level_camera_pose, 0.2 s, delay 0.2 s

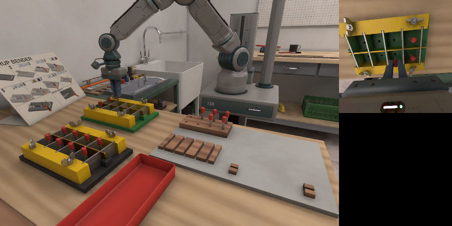R -248 268 845, 0 100 0, -88 0 47, 12. Base. Camera 371, -1 40 92, 100 3 0
R438567461500600500412500547012 B500500500

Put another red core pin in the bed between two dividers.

R438570461500600500412500547000
